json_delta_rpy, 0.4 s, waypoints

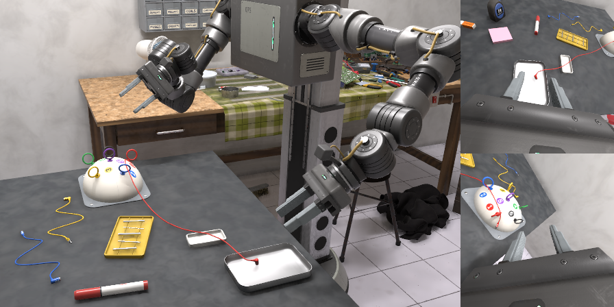R 577 -1 998, 87 9 -49, 47 -43 77, 50. L 502 646 915, 74 -29 -60, -36 -93 0, 50. Camera 1045 1307 1408, -49 -78 -39, -85 52 1

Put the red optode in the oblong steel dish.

{"right": {"position": {"x": -0.2, "y": 0.7, "z": 0.4}}, "left": {"position": {"x": -0.8, "y": -0.1, "z": 1.8}, "rotation": {"roll": -0.2, "pitch": -0.4, "yaw": -0.1}}}
